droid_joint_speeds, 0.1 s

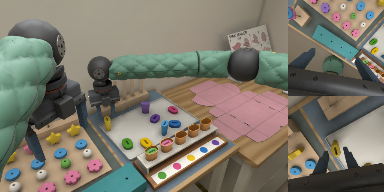R joints 81 24 -82 60 -100 89 -108, 1014 -170 75, -1 0 -100, -59 -81 0, 41. L joints 93 34 -83 90 92 -99 56, 858 126 273, 0 0 -100, 0 -100 0, 110. Torso joints 691. Camera 519 324 601, 45 -71 -54, -85 -53 -1

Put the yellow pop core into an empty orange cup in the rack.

[-0.03, -0.01, -0.01, -0.01, -0.01, -0.03, -0.01, 0.63, 0.00, 0.00, 0.00, 0.00, 0.00, 0.00, 0.00, 0.00, 0.001]
